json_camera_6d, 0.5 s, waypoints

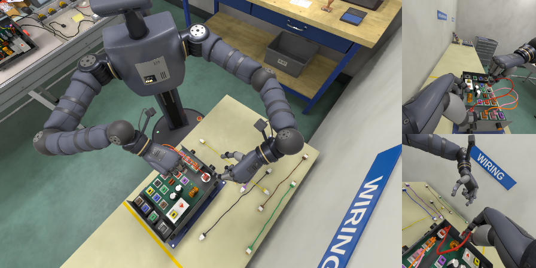R -69 112 627, 33 52 78, 82 25 -51, 0, tips 15 41 126, 16 55 126, 7 45 63, -10 43 56, -22 42 51. L 62 102 607, -62 4 78, 45 -80 40, 32, tips 15 -14 124, 15 -80 126, 6 -44 74, -10 -40 66, -22 -39 59. Base. Camera 862, -8 -43 -90
{"right": {"position": [-0.069, 0.112, 0.627], "rotation": [0.469, -0.813, 0.345, 0.819, 0.254, -0.515], "gripper": 0.000, "thumb": [0.015, 0.041, 0.126], "index": [0.016, 0.055, 0.126], "middle": [0.007, 0.045, 0.063], "ring": [-0.010, 0.043, 0.056], "little": [-0.022, 0.042, 0.051]}, "left": {"position": [0.062, 0.102, 0.607], "rotation": [-0.639, -0.599, -0.483, 0.451, -0.800, 0.396], "gripper": 0.032, "thumb": [0.015, -0.014, 0.124], "index": [0.015, -0.080, 0.126], "middle": [0.006, -0.044, 0.074], "ring": [-0.010, -0.040, 0.066], "little": [-0.022, -0.039, 0.059]}, "base": [0.000, 0.000, 0.000]}

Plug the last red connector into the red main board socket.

{"right": {"position": [-0.105, 0.115, 0.661], "rotation": [0.548, -0.777, 0.311, 0.806, 0.390, -0.445], "gripper": 0.000, "thumb": [0.016, 0.057, 0.120], "index": [0.018, 0.041, 0.121], "middle": [0.007, 0.045, 0.062], "ring": [-0.011, 0.043, 0.056], "little": [-0.022, 0.042, 0.051]}, "left": {"position": [0.068, 0.052, 0.644], "rotation": [-0.762, -0.634, -0.135, 0.555, -0.745, 0.370], "gripper": 0.032, "thumb": [0.015, -0.014, 0.124], "index": [0.015, -0.080, 0.125], "middle": [0.006, -0.044, 0.073], "ring": [-0.010, -0.040, 0.066], "little": [-0.021, -0.039, 0.059]}, "base": [0.000, 0.000, 0.000]}
